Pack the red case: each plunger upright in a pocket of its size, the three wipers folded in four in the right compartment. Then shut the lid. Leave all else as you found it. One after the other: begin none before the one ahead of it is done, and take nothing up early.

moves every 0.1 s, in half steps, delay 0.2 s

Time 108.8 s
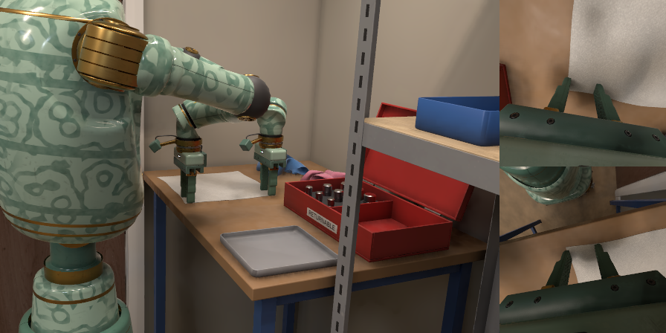C514 R465612588500600500460500592040e501536529 L519611612500600500460500592040e458528638

hold
L500502500
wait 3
R500502500500500500490 L498504499502500501490
R500502500500500500490 L498502499502500501490
R500502500500502500490 L498502499500500500490
R500502500500502500490 L499502502500500500490
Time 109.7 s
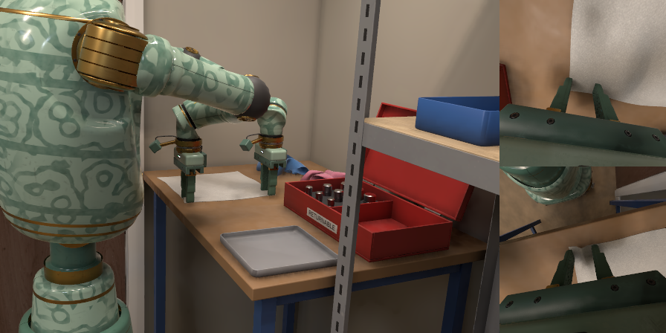C514 R465612588500600500460500592030e501536529 L519611612500600500460500592030e458528638

R498502499500500500490 L499504502500500500490
R500502500500500500490 L499502502500500500490
R500502500498500499495 L498502499500500500492
R500502500498500499495 L498502499500500500495
hold
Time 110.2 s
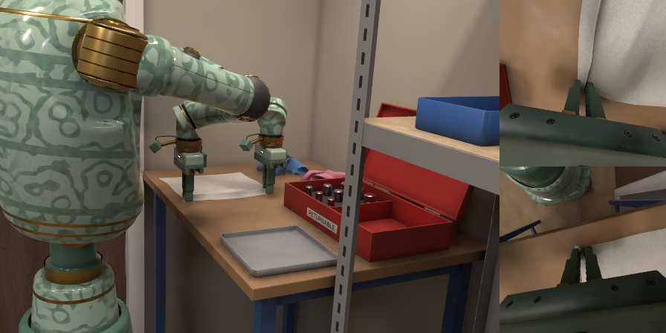C514 R465612589500600500461500592003e501536529 L519611612500600500460500592007e458528638

hold
hold
L499504502
hold
L498502499
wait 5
L499504502
hold
hold
L500502500
hold
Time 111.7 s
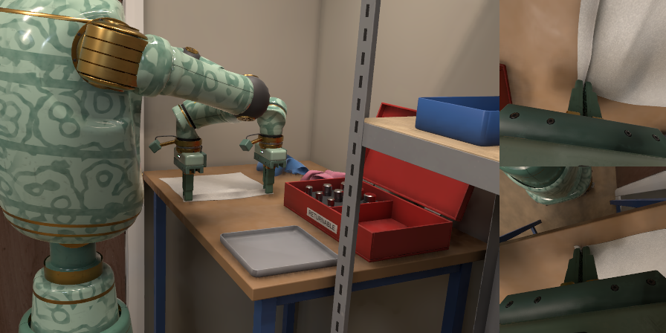C514 R465612589500600500461500592003e501536529 L519611612500600500460500592003e458528638

hold
hold
hold
L497504501
hold
hold
L500502500
hold
hold
hold
hold
L497504501
hold
hold
L500502500
hold
hold
hold
hold
hold
L499504502
hold
hold
L500502500
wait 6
L497504501
hold
hold
R502492494 L502494496
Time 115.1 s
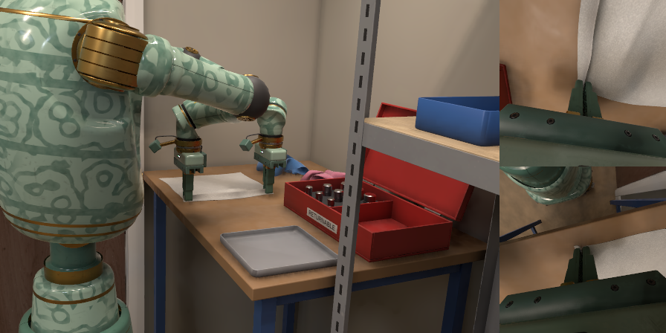C514 R465612589500600500461500592003e501536529 L519611612500600500460500592003e458528638

R505482489 L503484493
R504470484 L506470485
R506462481 L506460481
R507458479502498501500 L507458479499500502500
R509460478 L509460480
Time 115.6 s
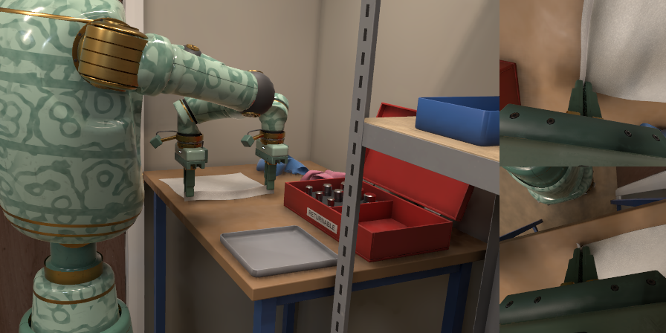C514 R466607586500600500461500592003e503534528 L520607610500600500460500592003e459526638

R511464474 L512464477
R512468472 L512466471
R512474466 L512472466
R514476462497500501500 L514476462
R514478462 L516478463
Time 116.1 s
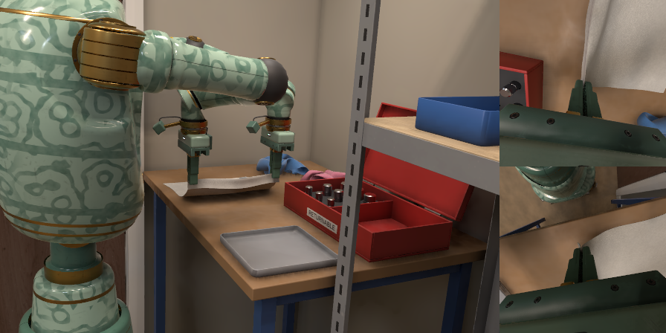C514 R469597579500600501460499592003e509527522 L523597603499600500460500592003e462521635

R516478461e518490467 L516478461
R516480461 L516478461
R514482462 L516480463
R511484470 L511484470
R509488478 L508488477
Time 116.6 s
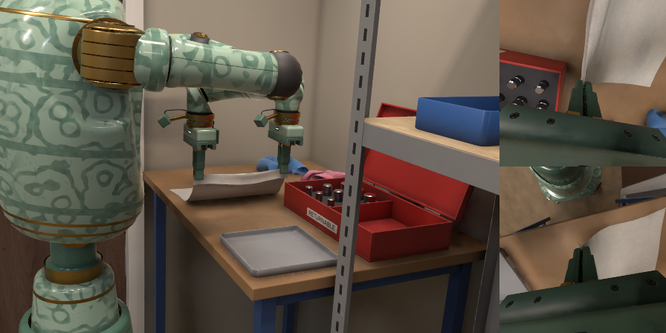C514 R474592569500600500460500592003e515523512 L527591593499600500461500592003e466518627

R505494489 L505492489
L502496496
hold
hold
hold
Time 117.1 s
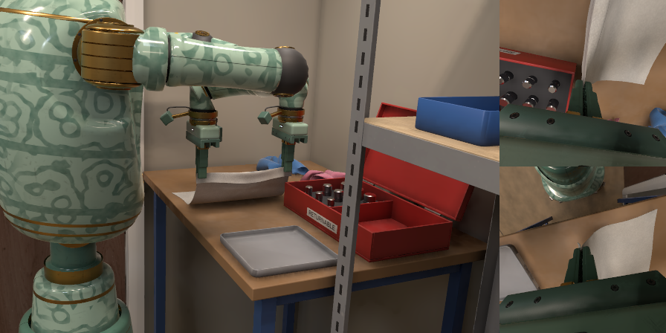C514 R476590565500600500460500592003e517520507 L529589589499600500461500592003e468517623

hold
hold
L499502502
hold
hold
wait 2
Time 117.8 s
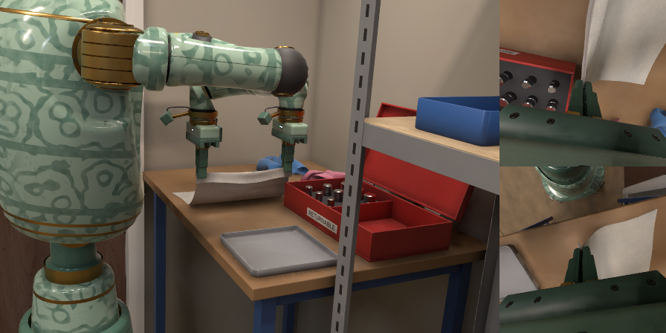C514 R476590565500600500460500592003e517520508 L529589589499600500461500592003e468517623

R495498507 L495498507
R491498516 L491498516
R486498529 L486498529
R483500536 L483498536501500498500
R484500539501502498500 L482498538
R484502537 L482498538
R483506536 L484504537
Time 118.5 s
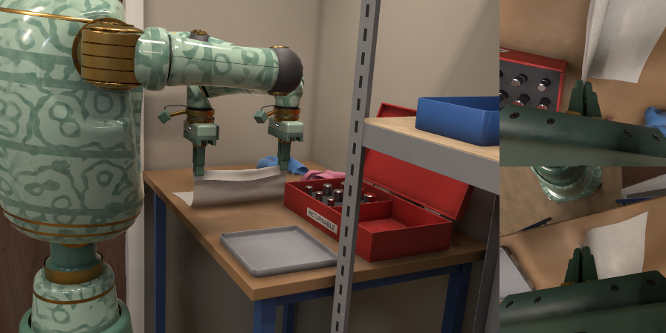C514 R473590571500600500460500592003e515521513 L526589595500600500460500592003e466516629

R483510536 L484510537
R483514536 L483514534
R483516534 L483516534
R484518532e481520525 L483518534
R485522531 L482522532
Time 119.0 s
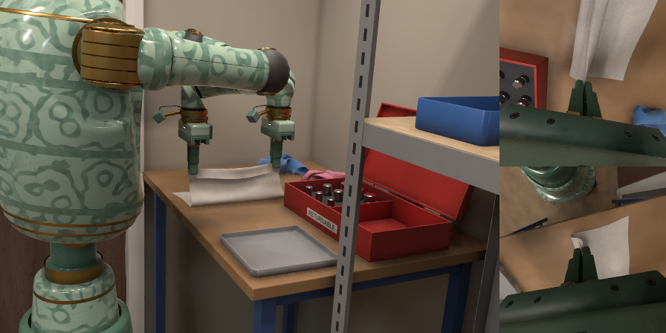C514 R468592581500600500461500592003e509522523 L522591605500600500461500592003e461516636

R486524529 L486526529
R486528527 L486528527
R487530525 L488530523
R489532521 L489532521
R490534518 L490534519
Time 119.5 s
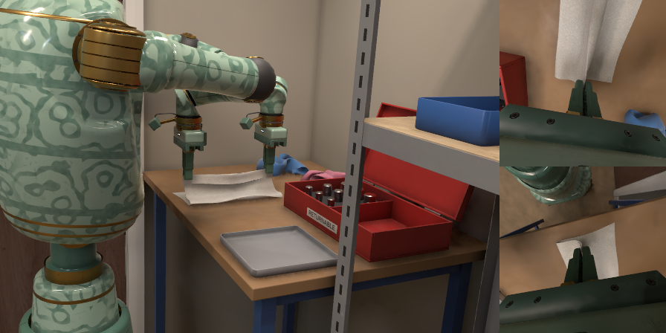C514 R465598589500600500461501592003e503528530 L518598613500600500460500592003e456519642

R491534516 L491534516
R493530512 L493530512
R495522507 L495520507
L497510501
R498502499
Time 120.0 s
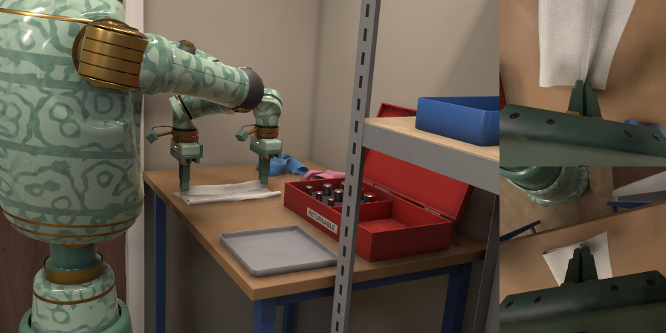C514 R462608594500600500461500592003e498533534 L516607618500600500460500592003e454524643

hold
hold
R500500500500500500519 L500500500500500500519
hold
hold
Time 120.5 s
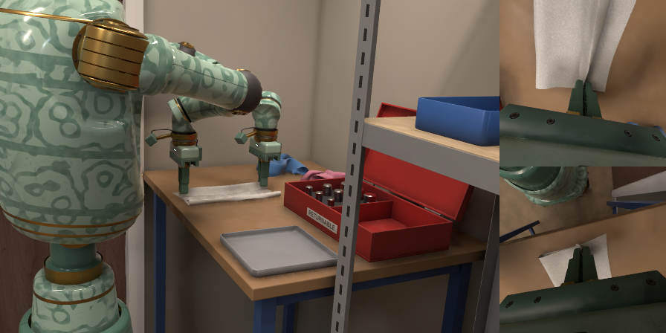C514 R462609594500600500461500592003e497534534 L515608619500600500460500592003e454525643

L498498499
R497494503500500500518 L497494503500500500518
R494488508 L495488511
R494478515 L494478515
R493466517 L491468516
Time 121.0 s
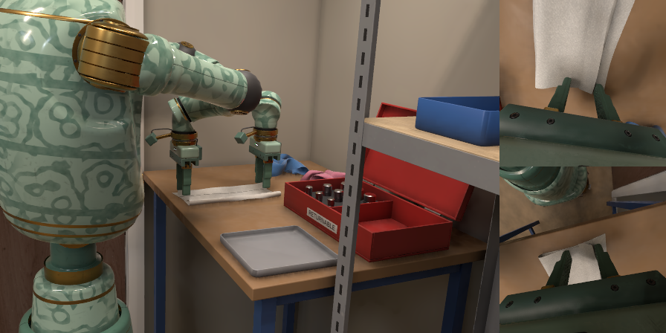C514 R462608595500600500461500592040e497534535 L515608619500600500460500592040e454525644

R494456508 L494456508
R500448494e513474495 L502448494
R508450482 L508448482
R512458472 L512456472
R510472476500500500500 L510472476
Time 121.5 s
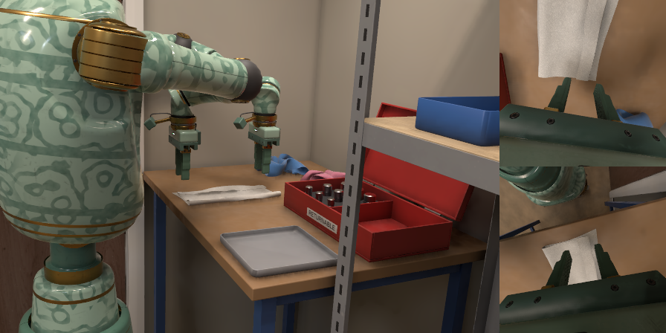C514 R461597596500600500461500592040e497528536 L514597621500600500460500592040e452519647

L505486487
R501496498 L499496497
hold
hold
R505492487501496498540 L497500497500494500540
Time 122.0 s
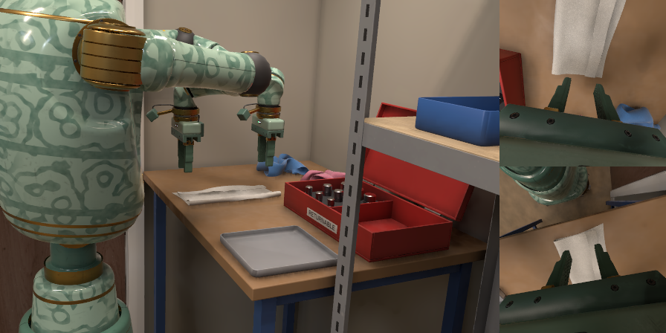C514 R463593593500600500461500592040e501524533 L516592617500600500460500592040e454515645

R513484475501490498540 L495500496500486500540
R521474461502484496540 L492498492500478500540
R526466450502480496538 L491498492500472500530
R528462444502480496500 L489498491501468498500
R528462444502480496500e535470448 L489498491501468498500
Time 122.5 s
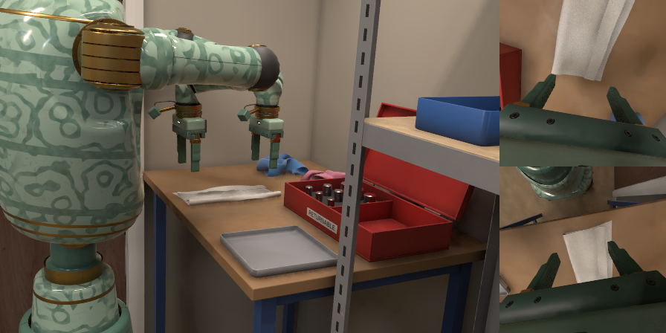C514 R466588586502600502453500588095e505521529 L515592616500600500449500586103e453515645

R530462443502478496500 L489498489500470500500e493510506
R530464443502478496500 L489498489500470500500
R529466447502480496500 L487498490500468500500
R525466452502480496500 L487500490500468500500
R521474461502484496500 L485504489500470500500
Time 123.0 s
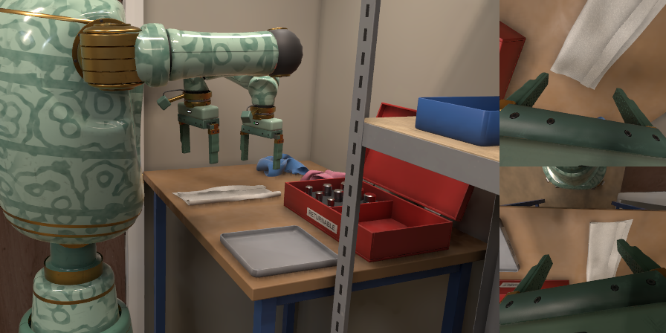C514 R474578572505600506436499577110e515512514 L512592613500600501426500567110e452517647

R519482471501486498500 L482508490500470500500
R518486477501486498500 L481508490500468500500
R516486478501488498500 L479508489500468500500
R515486480502488496500 L481510490500470500500
R515486480503488497500 L481510490500470500500
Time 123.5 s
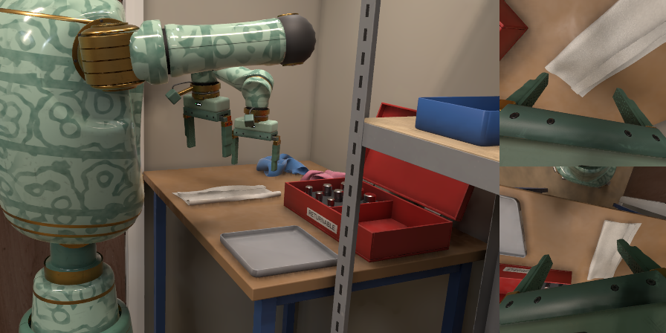C514 R480573563507599509425499566110e519505502 L508593611500600501409500542110e450519648

R516488478503488499500 L481510490500470500500
R518486479503486499500 L479510489498470499500
R515486480503486497500 L481510490500470500500
R515486480502488496500 L481510490500468500500
R516488478501488498500 L481508490500468500500
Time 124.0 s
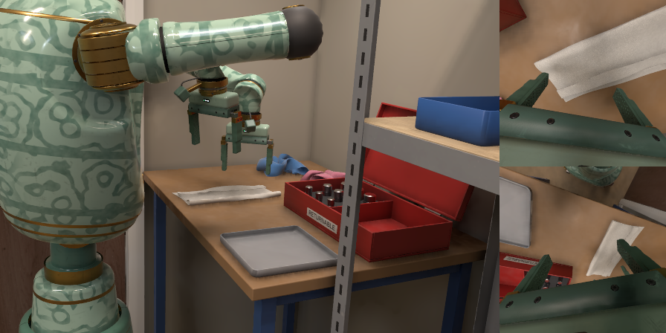C514 R485569557507599513418499557110e521502492 L502596608500600500401500514110e448522650

R516486478503488499500 L481508490500470500500
R515486480503486497500 L481510490500470500500
R515486480503486497500 L481510490500468500500
R516486478503488499500 L479510489500468500500
R516486478503488499500 L481512490500470500500
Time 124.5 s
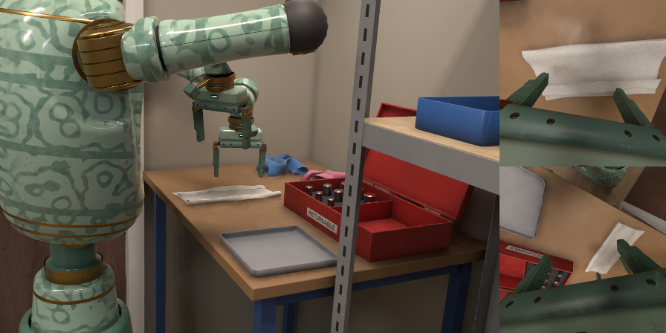C514 R489565552508598516411500546110e521499482 L498599605500600501401500485110e446525651

R518484477503486497500 L484522491500474500500
R524482475506482496500 L486532492500480500500
R525484478508484497500 L492538494500490500500
R520486483508488497500 L496536498
R511492489 L498522499
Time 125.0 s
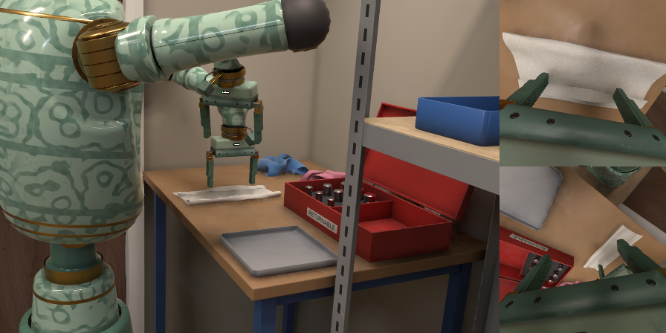C514 R495561546508597522406500533110e520498470 L493605603500600500408500461110e444530651

R503496497500498500500
hold
hold
L499502502
L499504502498498499500
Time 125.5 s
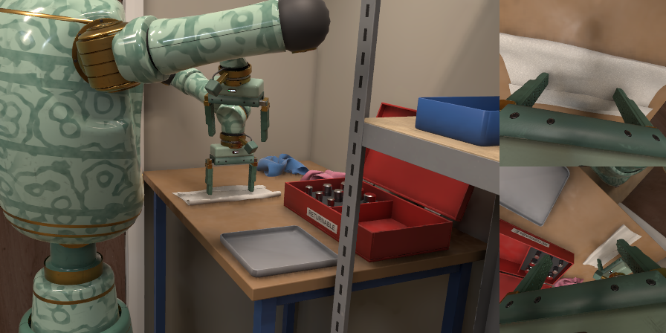C514 R497560544507597525404500529110e519498463 L493609603500600501408500461110e444533651

L498504504
L499504502
hold
L498500499
hold
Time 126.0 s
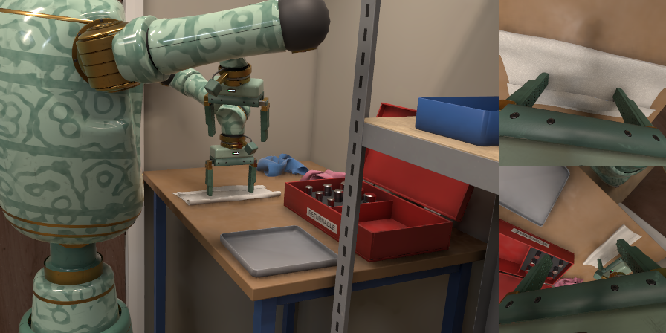C514 R497560544508597524404500529110e519498463 L493611603500600500408500460110e444534651

hold
L498500504
L497500507
L493500510
L492498514
L494496515
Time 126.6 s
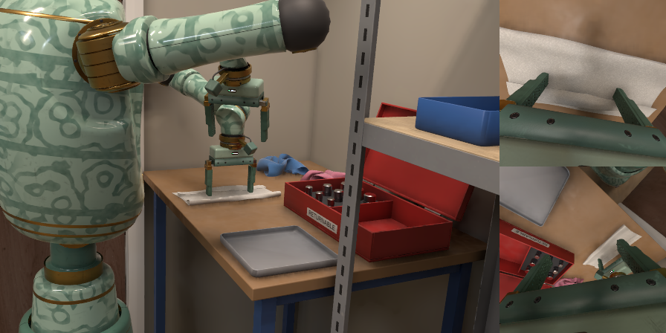C514 R497560544507597525404500529110e519498463 L493611604500600500408500460110e443534651

L495492513502500501500
L495490513
L493490510504500502500
L495490513506500502500
L495492511506500502500
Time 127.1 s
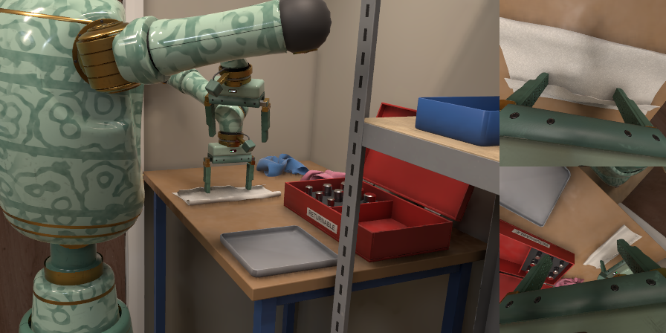C514 R497560543507597525404500529110e519498463 L491609607499600501408500461110e441532653

L498494510
L498496506502500501500
R498500504 L500496506
hold
hold
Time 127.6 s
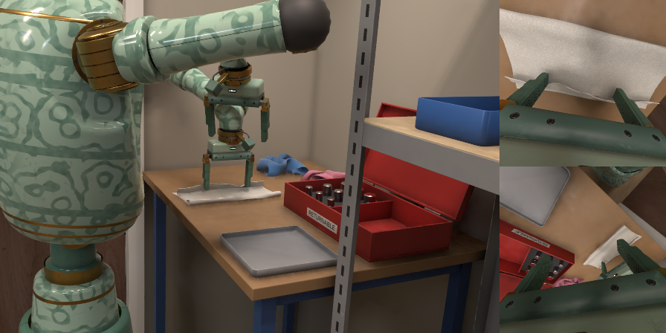C514 R497560544507597525404500529110e519498463 L490607608498600505408500461110e442530653

L498500504
L498500504502500501500
L497500507506500502500
L496500509510500502500
L495500511516500504500
L493500512520500509500
L491500516522500509500
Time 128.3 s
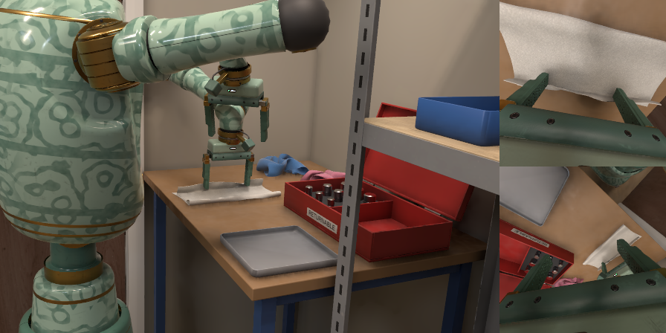C514 R497560544507597524404500529110e519498464 L490608610497600509408500461110e443529653

L492500518524500510500
L491500520524500510500
L491500520522500509500
L492502518517500507500
L494502515513500505500
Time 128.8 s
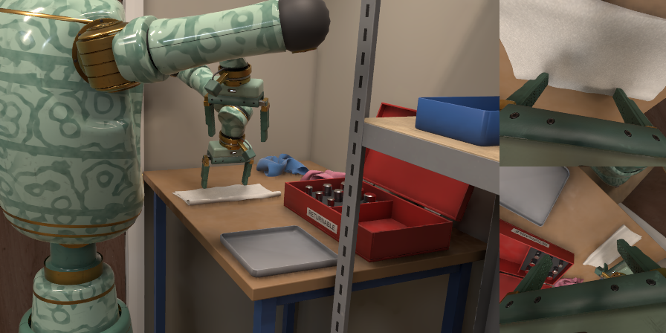C514 R497560544508597524404500529110e519498464 L488608614489596526408500461110e450526647

L494500508
hold
hold
hold
L500490494498500499460
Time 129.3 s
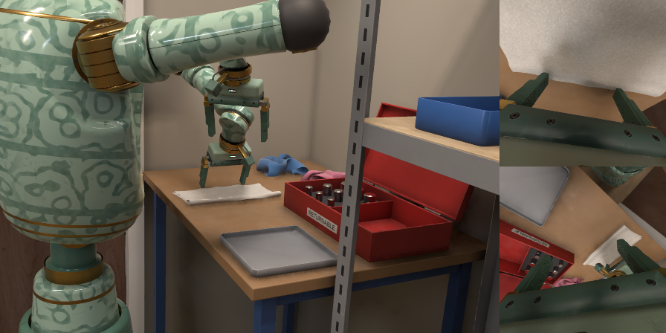C514 R497560544507597525404500529110e519498464 L487608618484591537408500461110e453525645

L501480487496500498460
L506476476493500497460
L510480465489500495480
L515492454485500494500
L516500448483500495500
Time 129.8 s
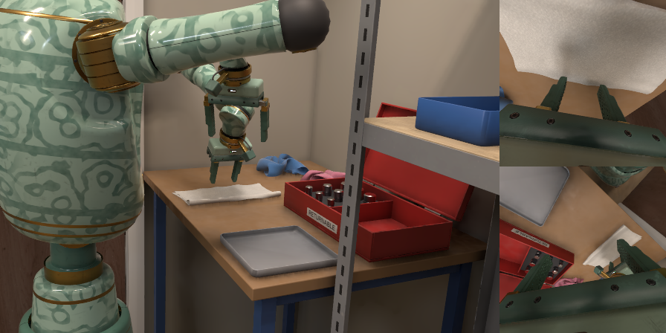C514 R497560544507597525404500529110e519498464 L488605614486593534408500461050e453523645

L513502458487500495500
L508502471491500496500
L504500484
hold
hold
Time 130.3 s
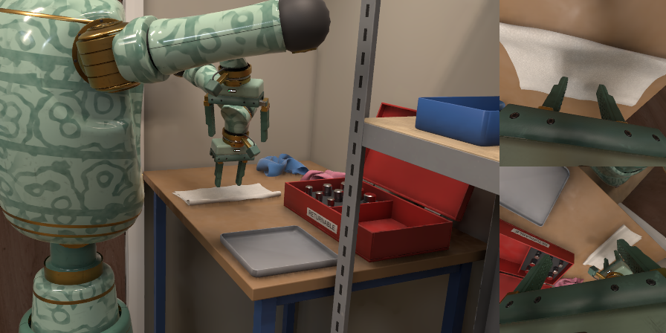C514 R497560544507597525404500529110e519498464 L491604603490597523408500461050e454526643

hold
L498504499
L497510501
L497518503499500497500
L495522502
L495518502
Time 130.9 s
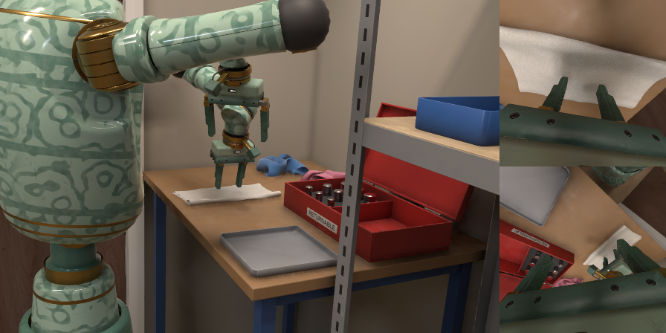C514 R497560544507597525404500529110e519498464 L491606603490597523408500461050e454527643

L497512501
hold
hold
hold
L499500502
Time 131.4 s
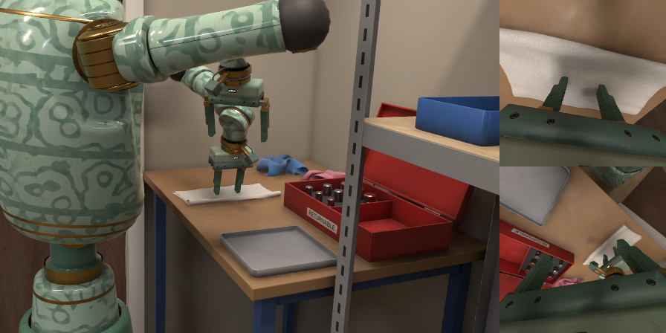C514 R497560544507597525404500529110e519498464 L491610604491597522408501461050e454529643

L499502502
L499504502
hold
L498502499
L498504499
hold
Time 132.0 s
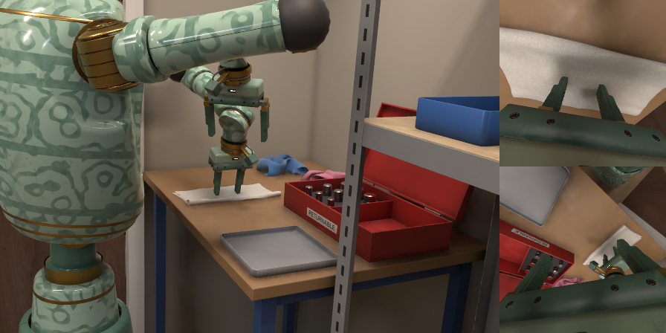C514 R497560544507597525404500529110e519498464 L491610604491597522408501461050e453530643

L497504501
L499504502500500500490
L499504502500500500490
L498502499500500500490
L498502499500500500490
L500504500500500500490
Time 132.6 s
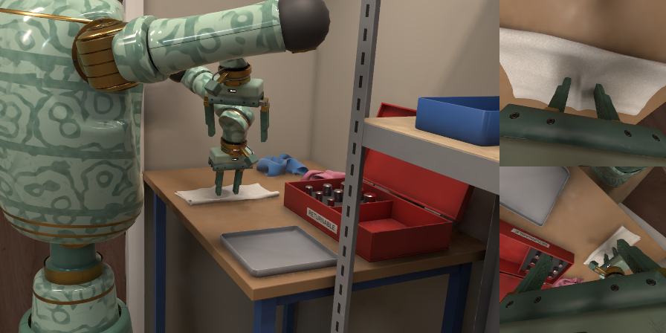C514 R497560544507597525404500529110e519498464 L491611604491597522408501461040e453530643

L499502502500500500490
hold
L500504500500500500490
L498502499500500500490
L497502501500500500490
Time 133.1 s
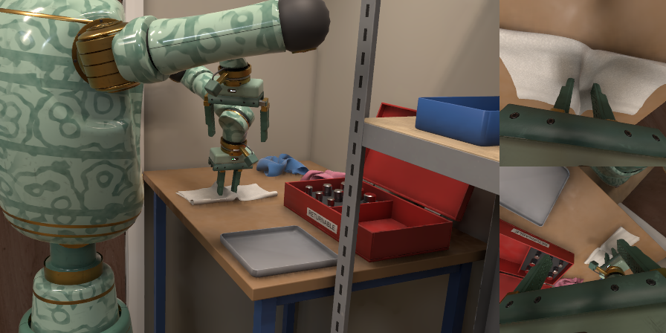C514 R497560544507597525404500529110e519498464 L490611604491597522408500461030e453530643

L499504502500500500490
L500502500500500500490
L500502500500500500495
L499504502500500500494
hold
